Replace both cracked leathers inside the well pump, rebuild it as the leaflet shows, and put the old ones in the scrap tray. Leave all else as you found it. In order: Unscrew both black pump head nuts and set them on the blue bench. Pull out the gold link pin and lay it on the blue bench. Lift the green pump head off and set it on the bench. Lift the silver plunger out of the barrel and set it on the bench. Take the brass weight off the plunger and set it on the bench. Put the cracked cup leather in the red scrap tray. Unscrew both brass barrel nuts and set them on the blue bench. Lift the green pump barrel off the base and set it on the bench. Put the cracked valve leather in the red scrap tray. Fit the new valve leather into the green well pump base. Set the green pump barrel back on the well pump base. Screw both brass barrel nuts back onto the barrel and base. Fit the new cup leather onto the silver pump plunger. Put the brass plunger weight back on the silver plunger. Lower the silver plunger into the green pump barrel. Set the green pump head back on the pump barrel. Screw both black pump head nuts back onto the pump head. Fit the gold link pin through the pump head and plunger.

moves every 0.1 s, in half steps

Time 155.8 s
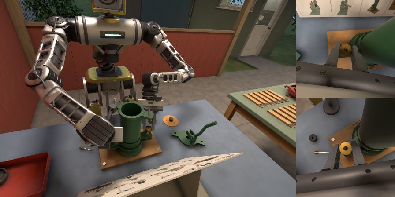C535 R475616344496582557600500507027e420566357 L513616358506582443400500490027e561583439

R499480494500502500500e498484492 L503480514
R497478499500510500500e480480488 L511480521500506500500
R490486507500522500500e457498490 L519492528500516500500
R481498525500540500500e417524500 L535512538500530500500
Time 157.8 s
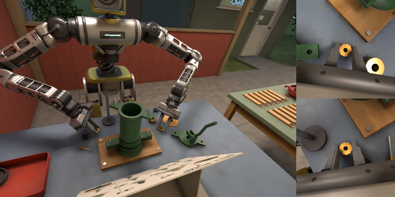C535 R454636368557582502504500400027e354575383 L531637379469582452416500555027e576570468

hold
hold
R500502500501500502513 L500502500500500500513
hold
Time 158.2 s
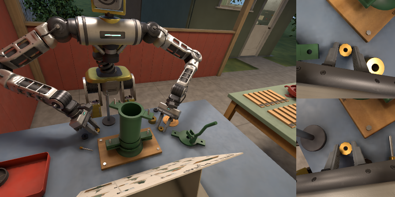C535 R454637368557582502504500400038e354575383 L531637379469582452416500555040e576570468

hold
hold
R496494500 L502494504
R488484499 L506484508
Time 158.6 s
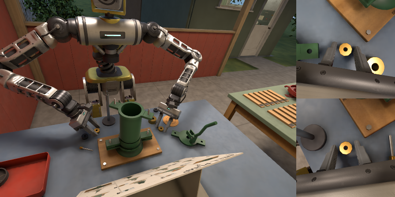C535 R454636368557582502504500400040e354575383 L531636379469582452416500555040e576570468

R487464497500502500500 L509468509
R492438497501504502500 L512452505
R504414495500508504500 L509442495502510499500
R518396491500514509500 L506438486503526496500
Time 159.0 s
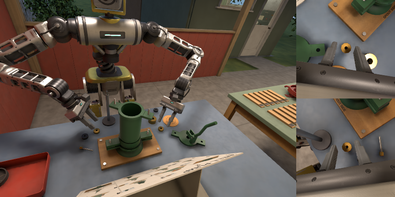C535 R453621367555583499499500400040e352570382 L533626379467582454419501559040e578565470

R529384485502520513510 L502430474506540495510
R532380484503522514500 L500412464507552492500
R536382482503522514500 L495398455507558492500
R539384480501522515500 L488396450507562492500
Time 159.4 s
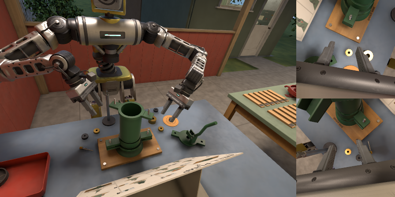C535 R460596363546589492483500401050e363569370 L533606371457586473447501585050e578562458

R545390479501520515500 L479400446504564491500
R551400476502518513500 L472404440503564489500
R548422480503514510500 L463412436503562487500
R541450484503510505500 L454418431501562488500
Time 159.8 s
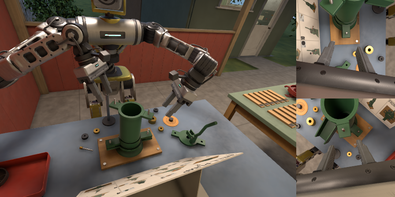C535 R470577359537592489471500404050e386562357 L526586358456590496492501600050e570556431

R531480486502506504500 L451430435501556488500
R522506491 L452442441500548491500
R513516495 L460462453499538494500
L470480468499530494500
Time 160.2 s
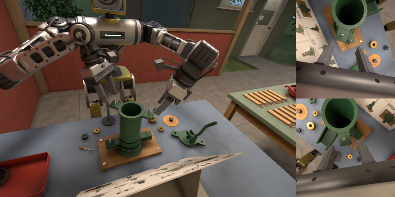C535 R474577357535593489469500405050e392561355 L516575347462592510526500597050e554545410

R502502499 L479496481500518496500
L484512490
L489516497
hold
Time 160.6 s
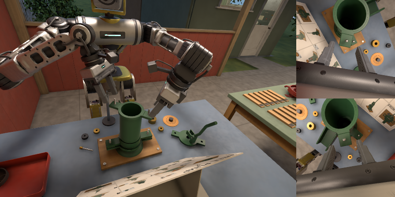C535 R475577357536593489469500405050e392561355 L513577345464593512531500595050e549544406

L498502501
Le504496503
hold
hold
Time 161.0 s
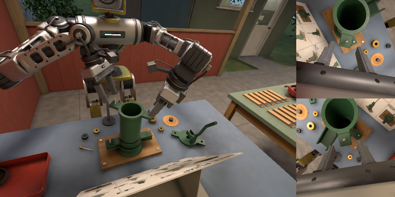C535 R475577357536593489469500405050e392560355 L513577345464593512531500595050e549544407

hold
R504510500 L497510499
R508522498 L492522502499502498500
R512534496500502500500 L487534505
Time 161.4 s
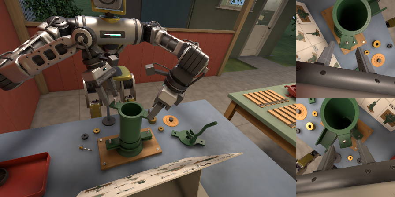C535 R476580357536593489469500405050e392562355 L512580345465593512532500595050e549545407

R516538496 L485538505
R514534497 L488534504
R510528497 L492528502
R505514497 L494514501
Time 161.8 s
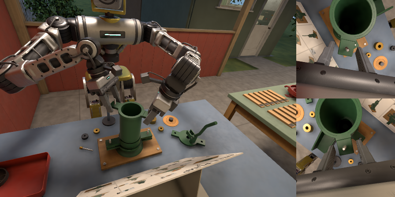C535 R478587356536593488469500405050e393565356 L510587346465593512532500595050e549549407

hold
hold
R498500501500500500460 L500500500501500502460
R498500501500500500460 L500500500501500502460
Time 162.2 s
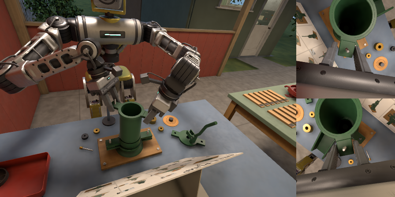C535 R478587356536593488468500405031e393565356 L509587346465593512532500595031e549550407

R500500500500500500465 L500500500500500500462
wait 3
R500488500 L500486500
R500472500 L500472500
R500452500 L500452500
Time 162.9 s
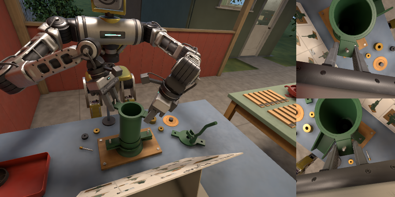C535 R478586356535593489469500405032e393565356 L510586346464593512531499595032e549549407

R500438504 L499438503
R498434514499498498500 L501434515497498499500e512470505
R498446528500494500500e515474490 L503446532499494498500e531480520
R501464551500488500500e504470491 L508466563500488500500e558502542
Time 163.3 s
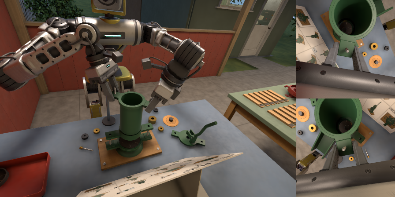C535 R478575358535593489470500405032e397560354 L510575349464593511530500595032e552545409

R502482571499482498500e504474494 L510484589500482500500e571516565
R504492583499478498500e512488496 L511494605500480500500e577522575
R502492584501478497500e523496497 L512494606501480502500e567516583
R502492584502478499500e530500498 L510494607501480502500e561512584
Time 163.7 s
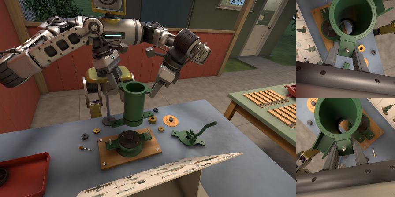C535 R479575374536593494484499401032e400557353 L512574369464593505516501599032e567549424

R504494583501478497500e533502499 L509496605501480502500e553508585
R504506579501476497500e530508502 L508508604501478502500e549508592
R503522572501474497500e525518505 L507524597501476502500e540512596
R502546557e513532509 L506548573501484502500e526518581
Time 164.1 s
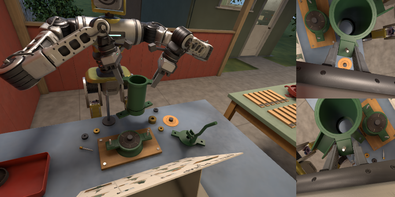C535 R480578391537593500500499400032e407559353 L513578391463593499499501600032e577551444

R501564542502494499500e500544513 L504566547e517524559
R498576523502498499500e485548514 L502578521e505528540
R498572510e474544515 L502574508e501526524
R497554504e477532512 L501556502e499520512
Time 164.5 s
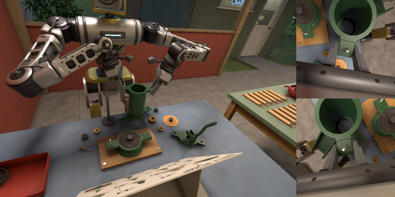C535 R481594396537593500503499400032e405569357 L514594397463593498497501600032e579557453

R496530502e484518508 L501532502e498512505
R496514502e488508504 L500514500e499506503
R496506502e492504502 L500506500e500502500
Re496500500 L500500500
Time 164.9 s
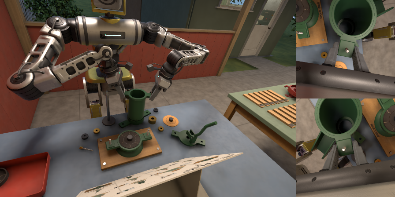C535 R481601396538593501503500400032e403572358 L514600397463593498497501600032e578559454

L501496502
hold
hold
R498492501500500500500 L501492502500500500500
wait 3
R498500501500500500514 L498500501500500500514
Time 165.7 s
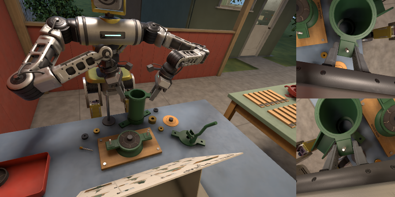C535 R481601396538593501503500400032e403572358 L514600397463593498497501600032e578559454

hold
hold
hold
R497496499 L503498501
R491484500 L507486501
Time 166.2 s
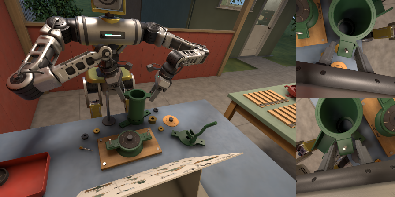C535 R481600396538593501503500400046e403572358 L514600397463593498497501600046e578559454

R485468501500498500500 L514472502
R479444499 L524458503500498500500
R479430486501502497494 L536456504501494502500
R489438461499504494500 L551478508501488506500
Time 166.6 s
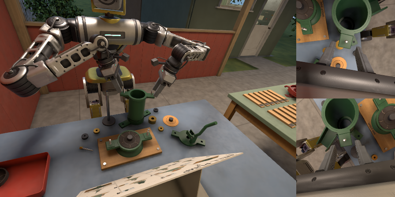C535 R477589395539592501503500400040e401566356 L519593398463593498495500600046e580555457

R504460433500504491500 L565510509500480509494
R520490407502504490500 L579540514498472510500
R527522394501504488500 L585564513497466513500
R529554393500504487500 L580582511494458514500
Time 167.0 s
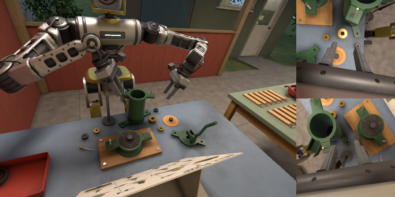C535 R480586377545589500500501400040e392565357 L535600400457589489476500597040e581552475

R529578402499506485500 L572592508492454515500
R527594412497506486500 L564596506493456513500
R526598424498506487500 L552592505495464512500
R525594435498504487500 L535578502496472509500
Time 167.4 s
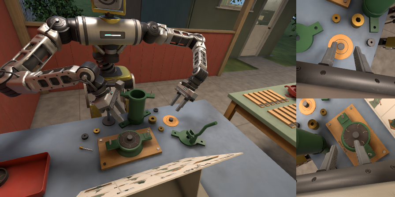C535 R486604358554584498496500400040e386574362 L548620402454584471448501585040e579550486

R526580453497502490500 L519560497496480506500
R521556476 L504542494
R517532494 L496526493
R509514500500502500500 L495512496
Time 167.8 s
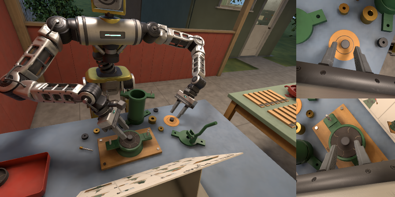C535 R490617351557582497495500400040e388579364 L550630401454582466440500580040e579553485

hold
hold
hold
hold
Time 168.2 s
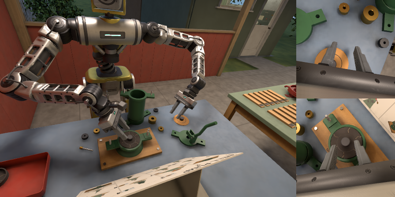C535 R491618351557582497494500400040e388580364 L550630400454582466440500580040e579554484

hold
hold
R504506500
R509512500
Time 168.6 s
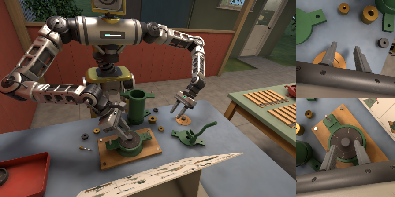C535 R491618351557582497494500400040e388580364 L550630400454582466440500580040e579554484

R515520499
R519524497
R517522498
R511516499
